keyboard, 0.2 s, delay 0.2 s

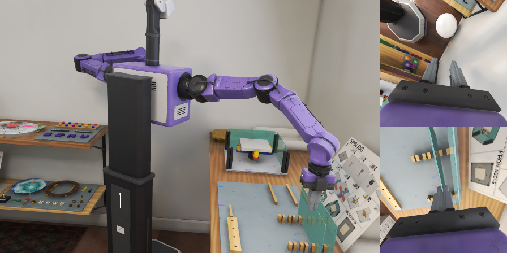R 429 541 955, 0 100 0, 100 0 -5, 2. L -280 373 1975, 0 100 0, -23 0 97, 33. Base. Camera 666, 1 29 96, 100 -5 0

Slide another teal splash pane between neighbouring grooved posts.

R> r8 x2
